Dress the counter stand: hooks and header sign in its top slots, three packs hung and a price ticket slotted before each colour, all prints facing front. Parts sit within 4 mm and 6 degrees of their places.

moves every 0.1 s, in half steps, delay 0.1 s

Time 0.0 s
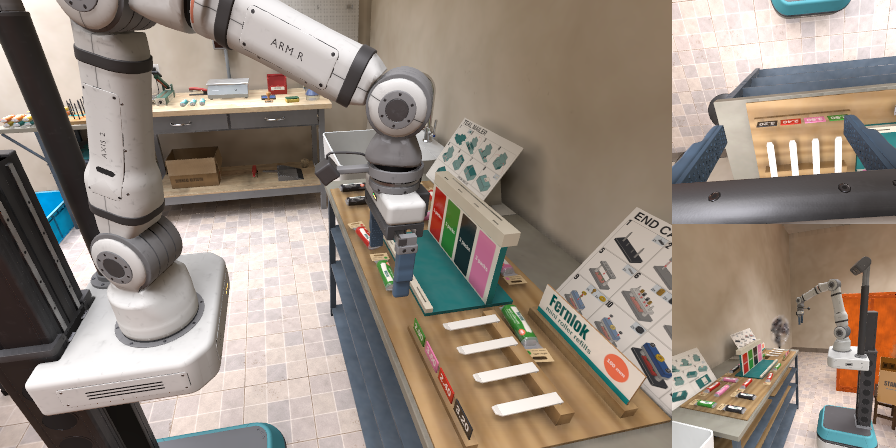C530 R516580360500600500483500599110e431491382

hold
R500494500
R500480500e500482500
R500462500e500464500
R500452500e500454500
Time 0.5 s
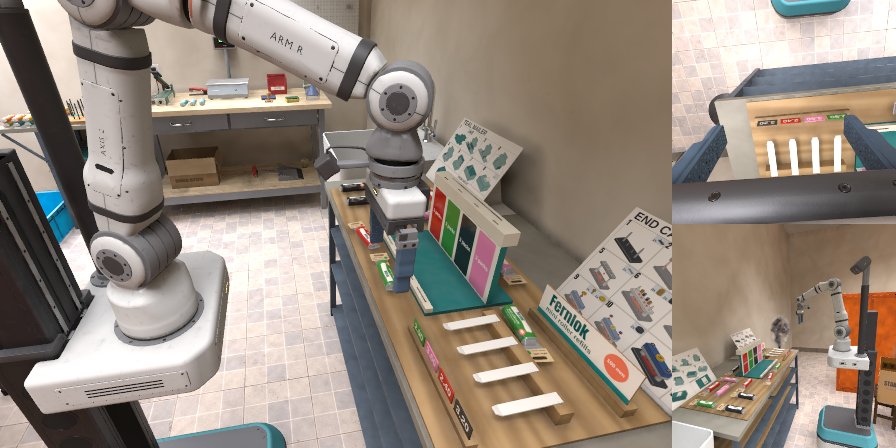C530 R516577360500600500483500599110e431490382

R500454500e500456500
R500460500e500458500
R500474500e503466499
hold
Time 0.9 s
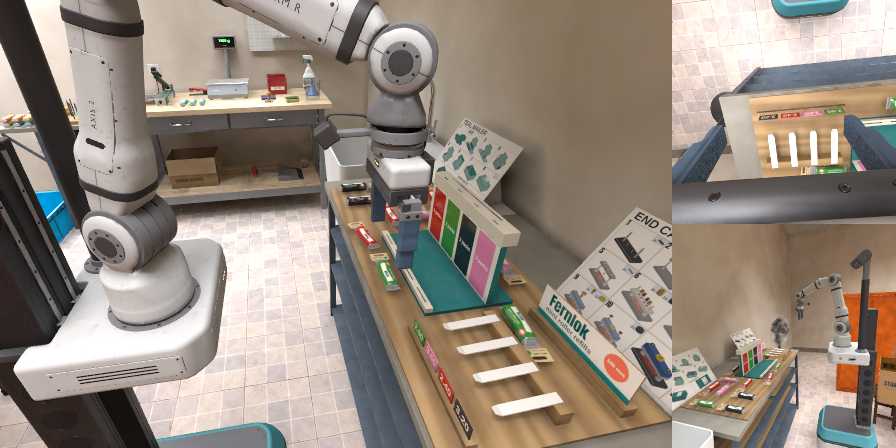C530 R516568360500600500483500599110e430481382

R500500500
hold
hold
hold
B500500497
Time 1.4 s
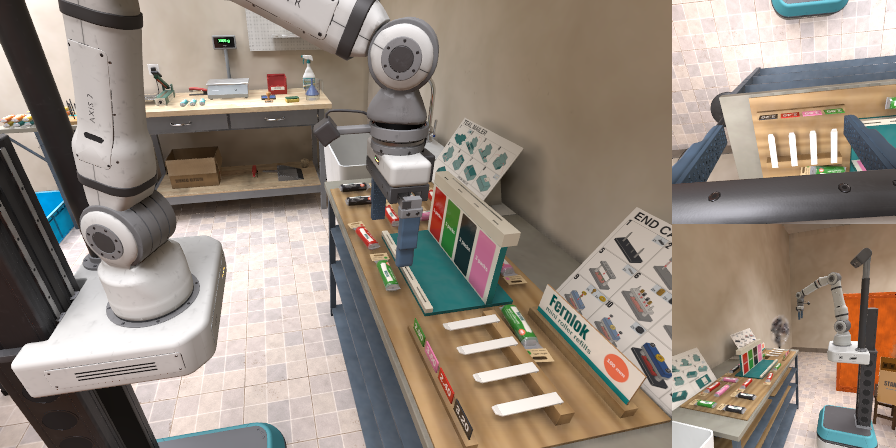C530 R516567360500600500483500599110e431479382

B501500487
B503500470
R501500498 B504500450
B505500431
R499500497 B505499417
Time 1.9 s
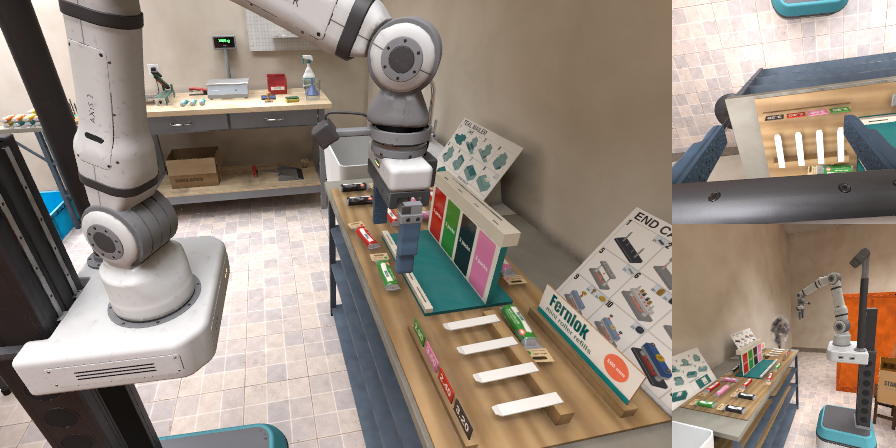C530 R516567355500600500487500599110e432479381

B506498406
R500500496 B506498400
R499500497 B506497400
B507495407
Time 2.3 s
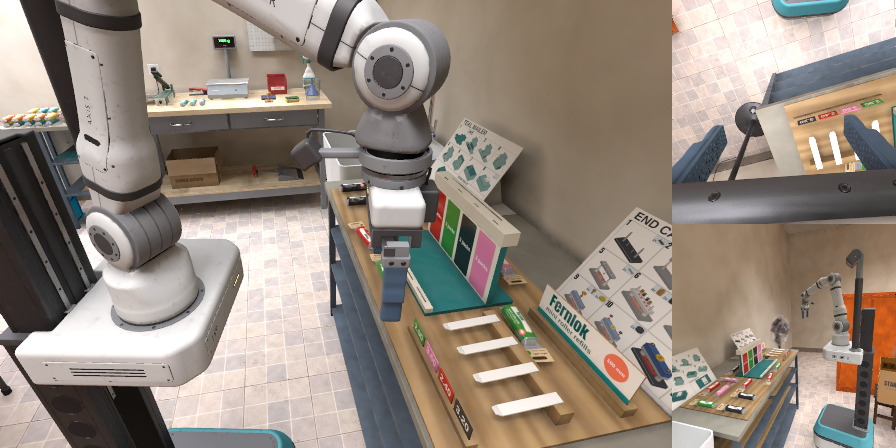C530 R511567334500600500505500600110e432479375

B506494420
B503496436
R497498505 B501495456
R498498504 B502492477
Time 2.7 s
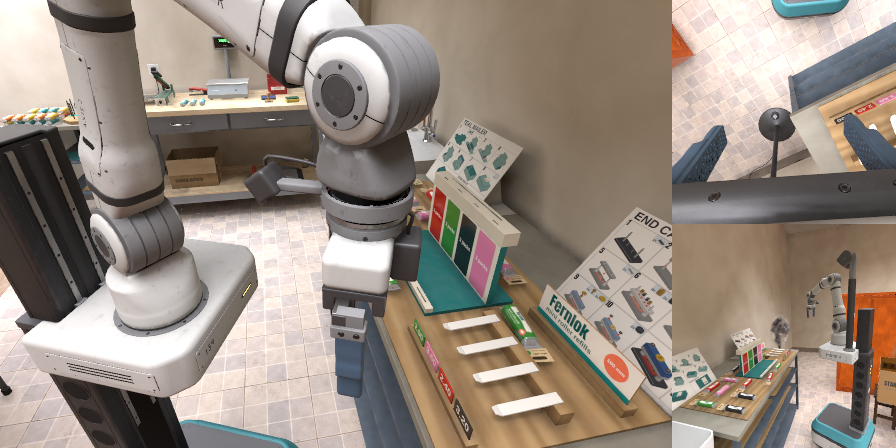C530 R502568315500600500523500597110e433479370

R503502499 B508492487
R504500502 B518492492
R504500502 B529492500
B538494511
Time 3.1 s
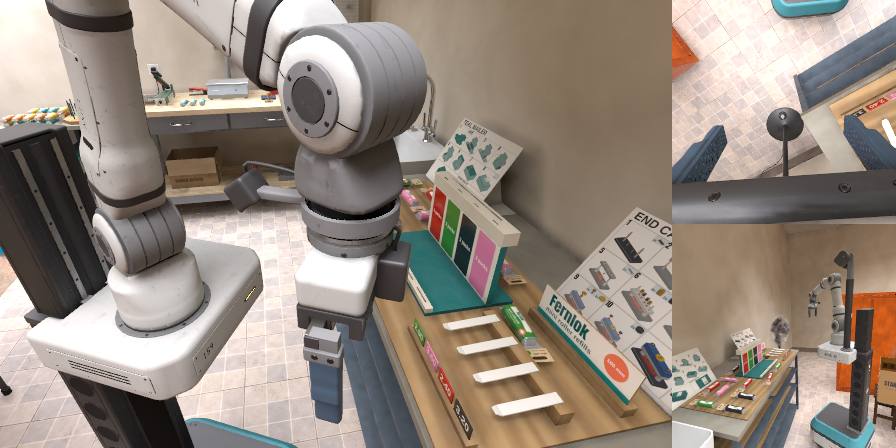C530 R501567309500600500529500596110e435479367

B544495517
B547496517
B547497517
B546497517
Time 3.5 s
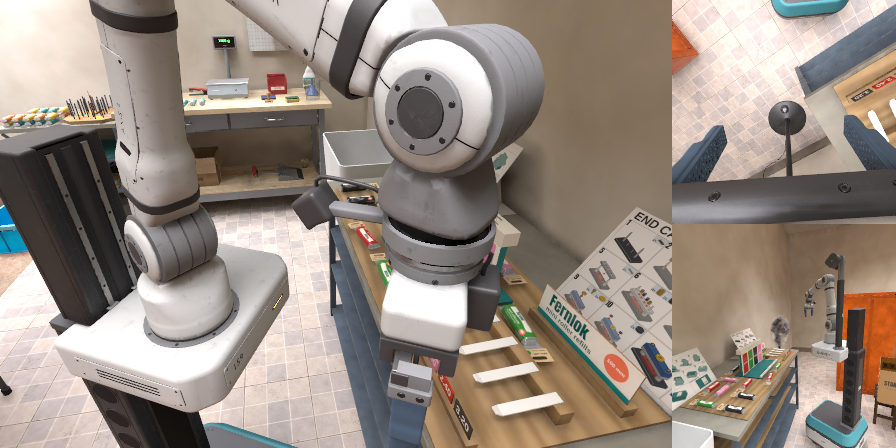C530 R516567302500600500530500595110e450479361

B542498517
B535498517
B526498517
B516498517
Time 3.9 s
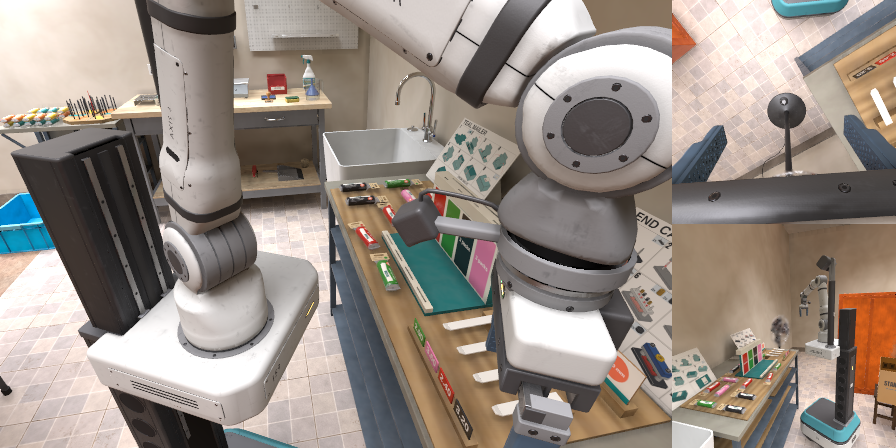C530 R533568297500600500530500595110e466479356

B509498521
R496498503 B509499530
B515500542
B518500552
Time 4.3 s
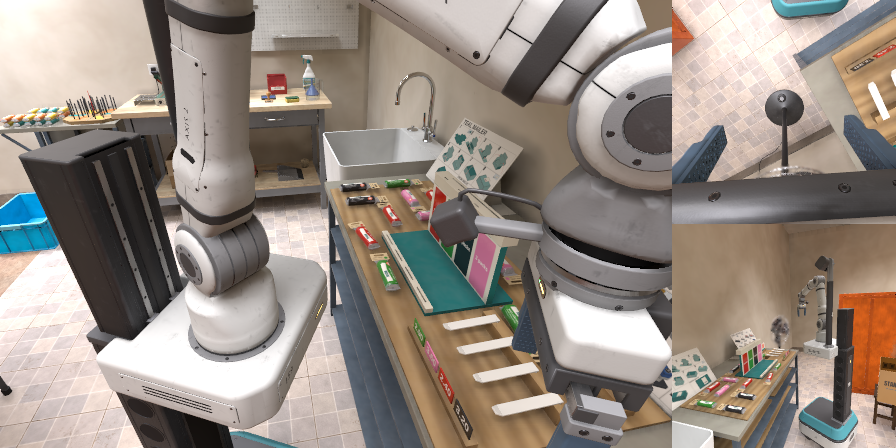C530 R538567298500600500528500596110e471479355

B515500552
B507500542
hold
hold
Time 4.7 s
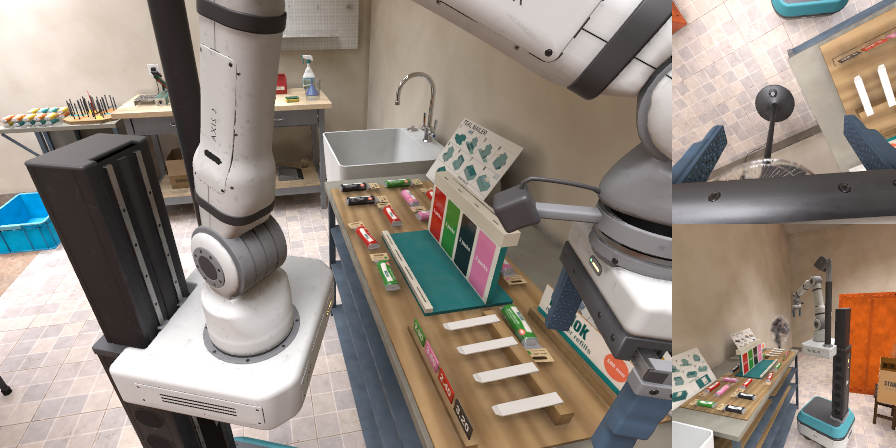C530 R551567305500600500519500598110e478479356

hold
R501500498
hold
hold
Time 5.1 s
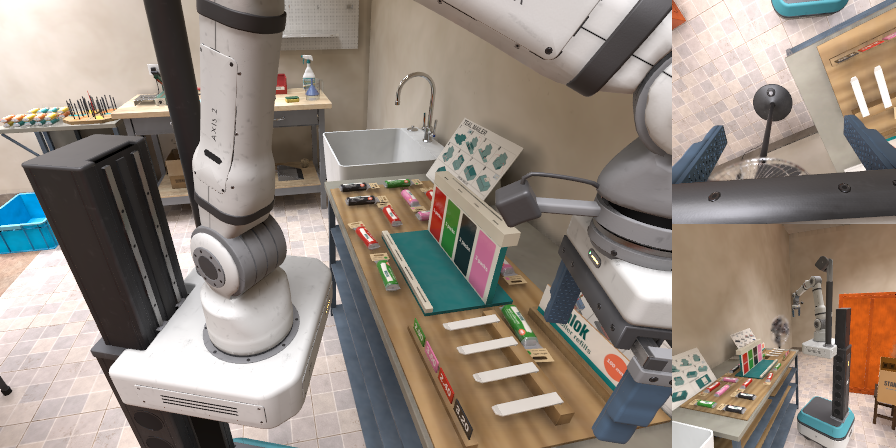C530 R551567307500600500518500598110e478479357

hold
hold
R499516520498506499460 B500500500
R496532541498514499460
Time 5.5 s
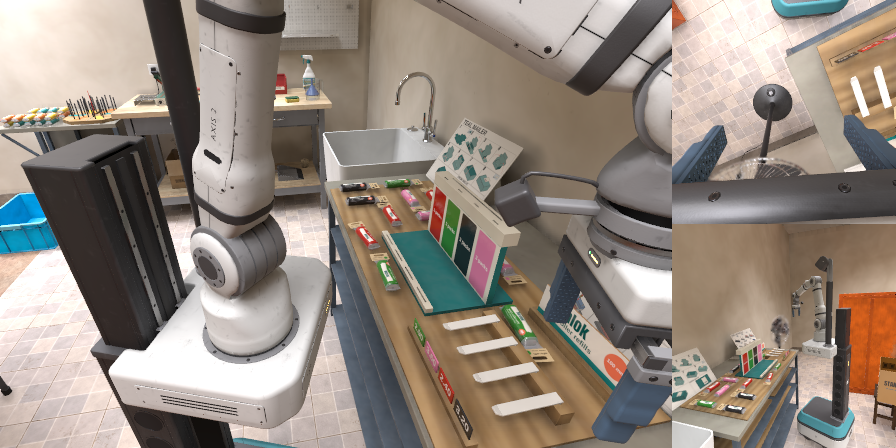C530 R551567307500600500518500598110e478479357

R494552565497522496460
R496564580497530496500
R494570588496532495460
R494570588496532495460
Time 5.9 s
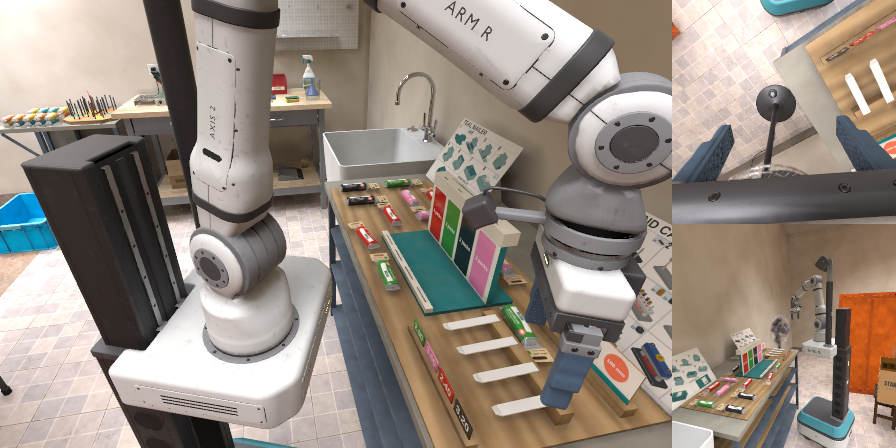C530 R551577319502600498533502595092e476478360

R494572588497532496460
R494572588498532495460
R496570588497530494460
R494570588496532495463
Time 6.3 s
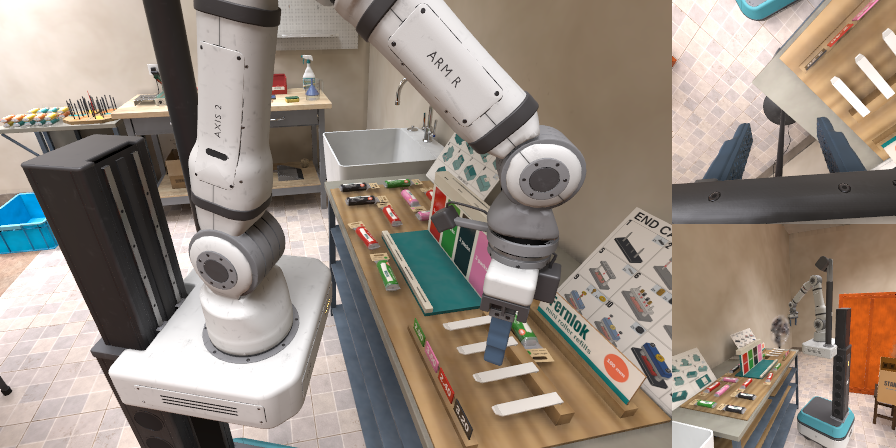C530 R550593337504600494554503584056e477478364

R494570588497532496500
R495570586498532495500
R495568586498532495500
R494568583497530496500
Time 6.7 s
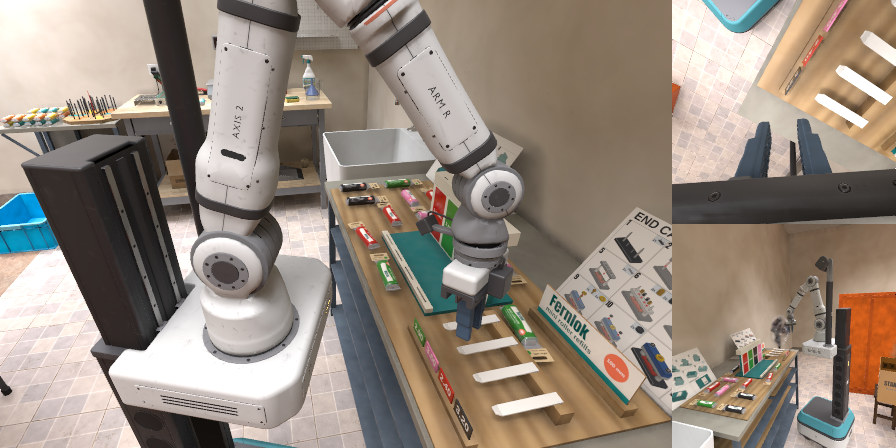C530 R549608356505599490571504570020e484479367

R495566581497530496500
R496564580497530496500
R494562579497528496500
R495564577497528496500
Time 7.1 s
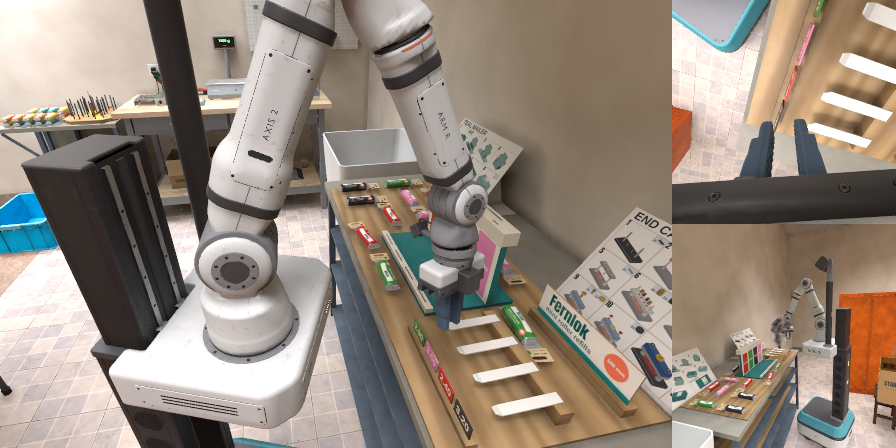C530 R548622373505599486585503553019e497483375

R494566579498530495500
R494568583498532495500
R494570583497532496500
R494570579497528496500
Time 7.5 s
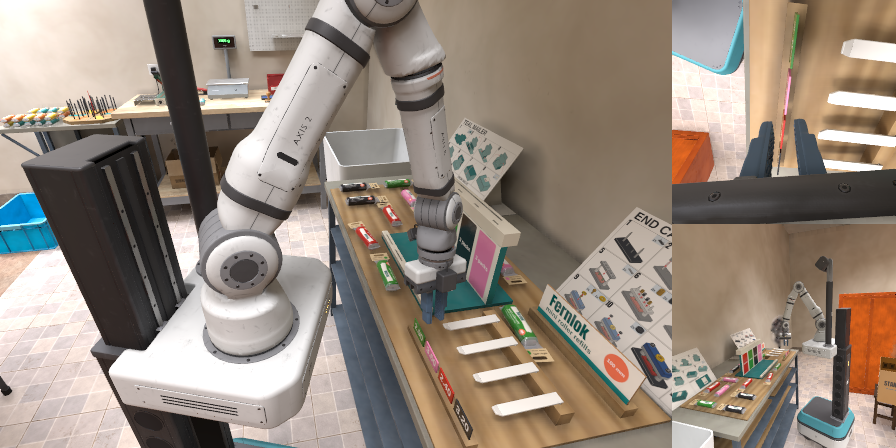C530 R547636390505598482594502533019e510492388

R496564554499520497500
R497552530499512497500
R499530511
hold
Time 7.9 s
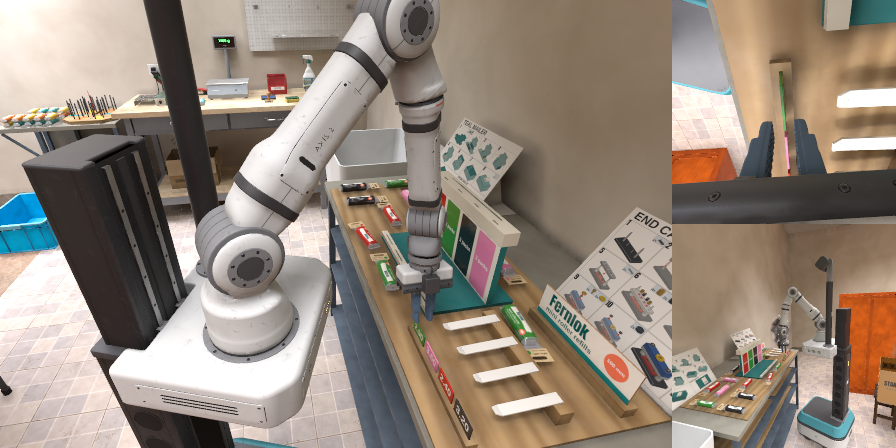C530 R546649402504598479598500519019e520503402

R498500499
hold
hold
R501518498
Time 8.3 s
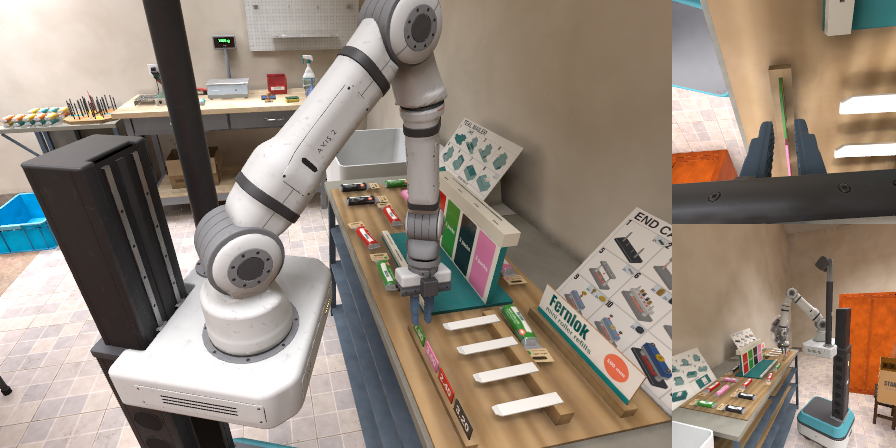C530 R545651403504598479598500518019e520504403

R501536498502502501500
R500542500
R500536500
R498524499
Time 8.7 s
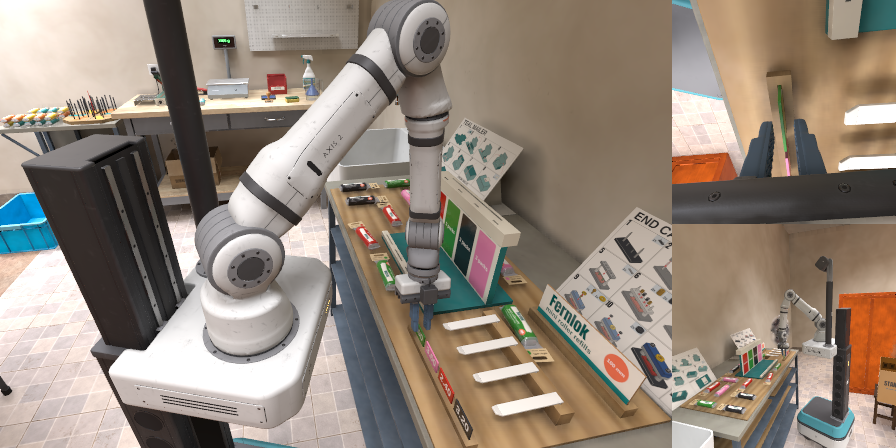C530 R546657403503598480598500517019e525508404

R500510500
R502502501
hold
R500500500500500500481
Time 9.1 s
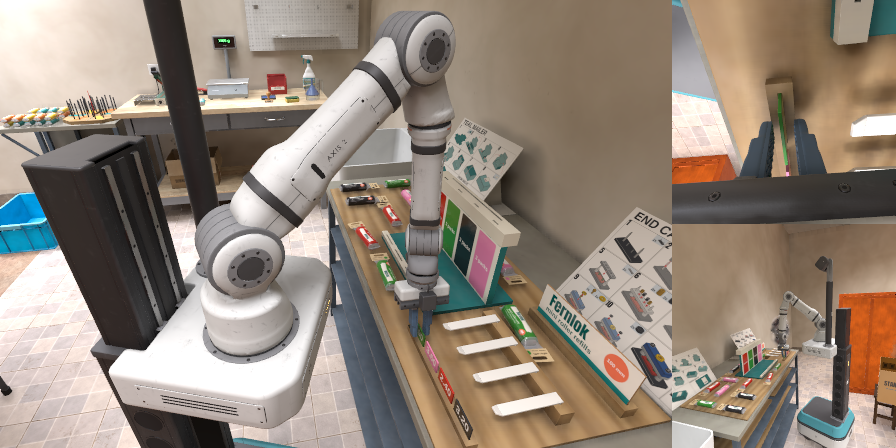C530 R546660403503598480598500517019e527511405

hold
hold
hold
hold
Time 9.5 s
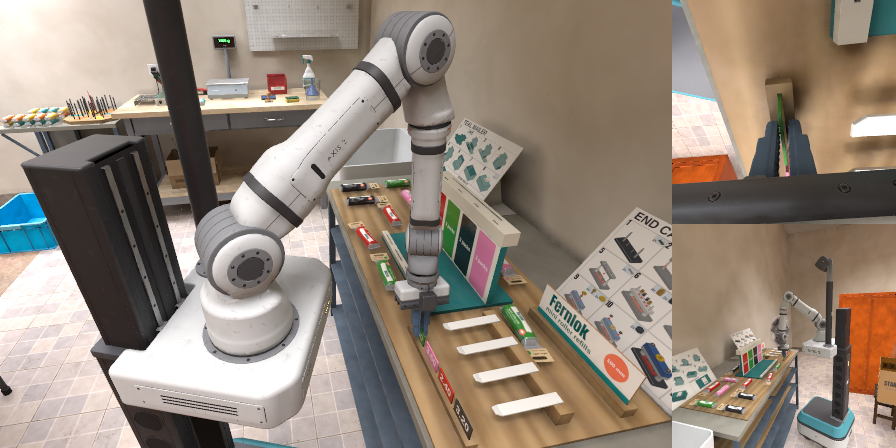C530 R546660403503598480598500517004e527511405

hold
hold
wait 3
R499476502
R499452506
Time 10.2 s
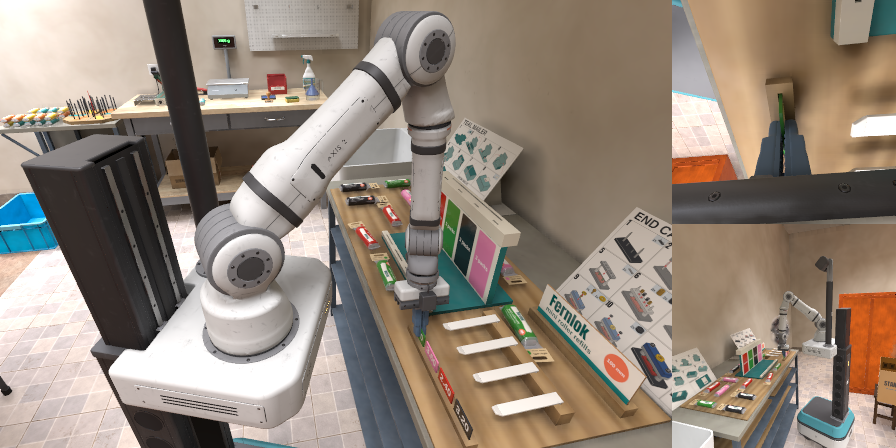C530 R546660403503598480598500517002e527511405

R499436522
R499434545
R500452575
R500476598
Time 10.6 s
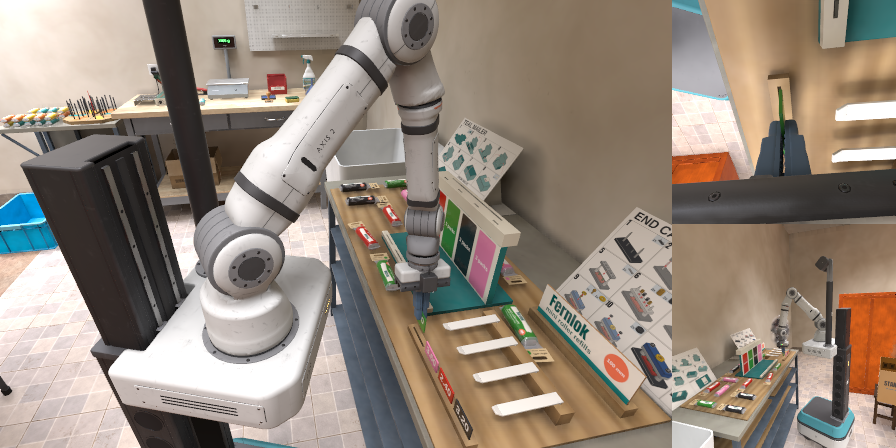C530 R546648407504598480598500517002e518502404

R499492606
R500498609
R499500608
R499500608
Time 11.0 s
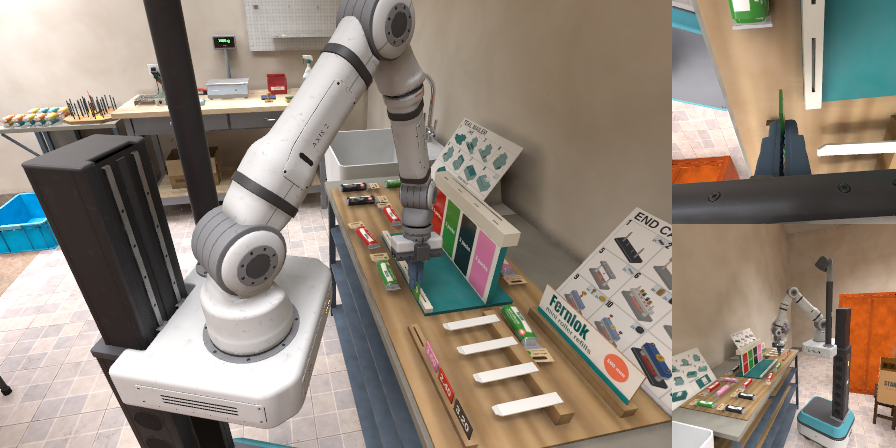C530 R546645429503598480598500517002e512504414

R500498609
R501498607
R501498607
R499498608
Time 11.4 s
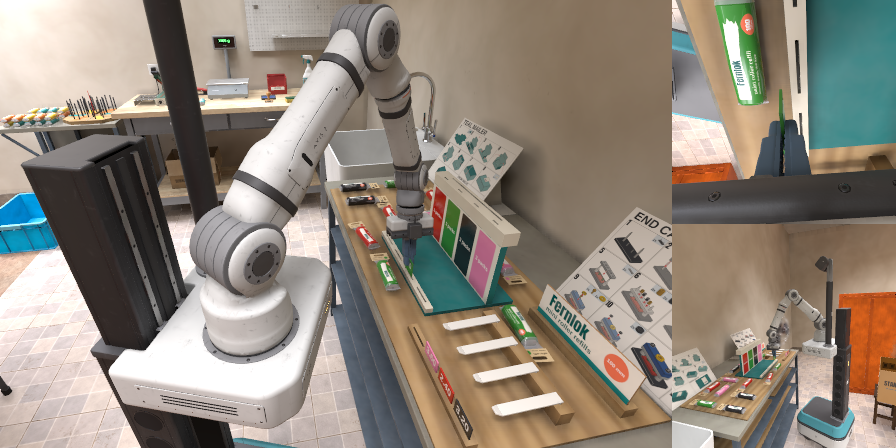C530 R546645452503598480598500517002e509509425

R499500606
R499506599
R500520572
R501530541
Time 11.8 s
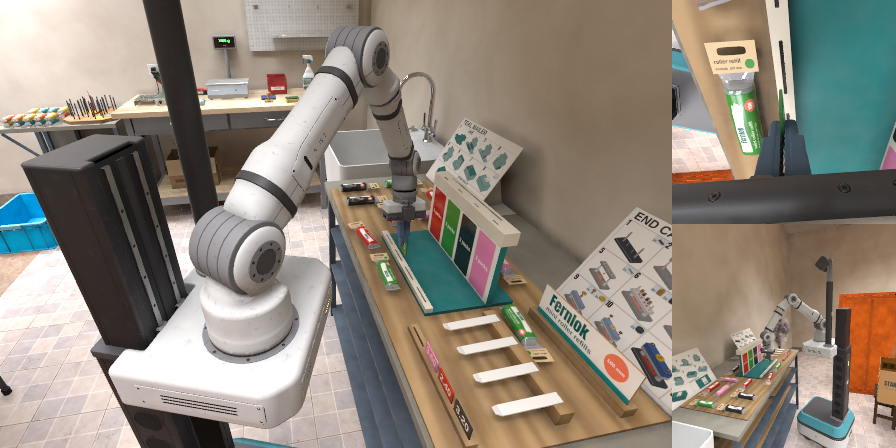C530 R546645474503598480599500517002e507518435

R501524514
R501508503
hold
R500498500
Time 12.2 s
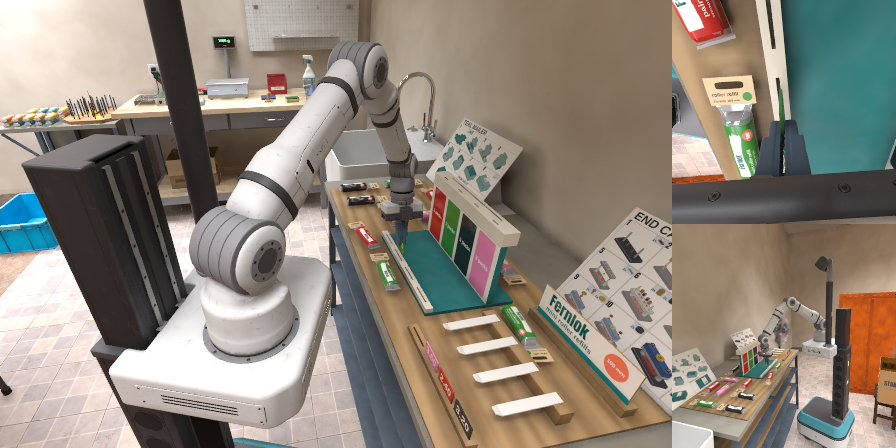C530 R546649480503598480598500517002e508523439

R500502500
R497512501498498499500
R495524502499498497500
R496526503
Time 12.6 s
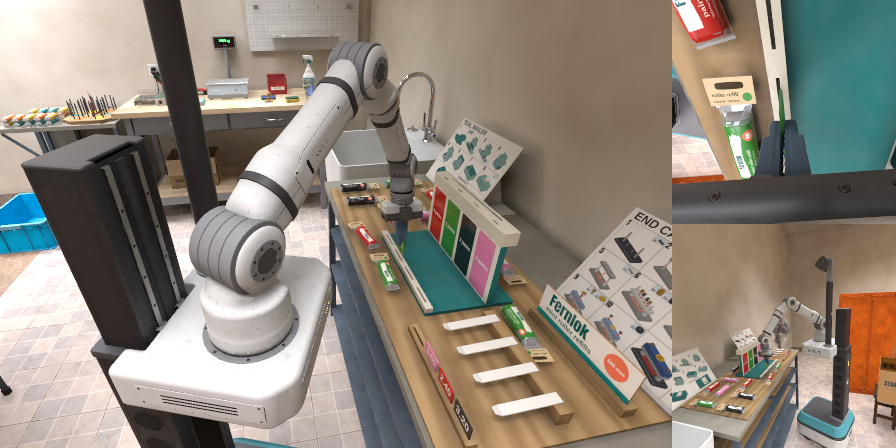C530 R546650480504598480598500518002e508524440

R497522501
R500516500
R500512500
R500508500
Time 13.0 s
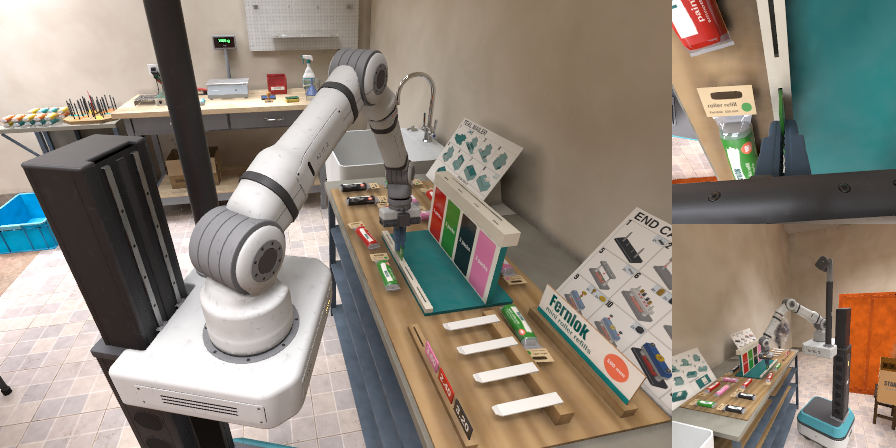C530 R545655480505598480598499518002e508527442

hold
hold
hold
R500504500
R500508500
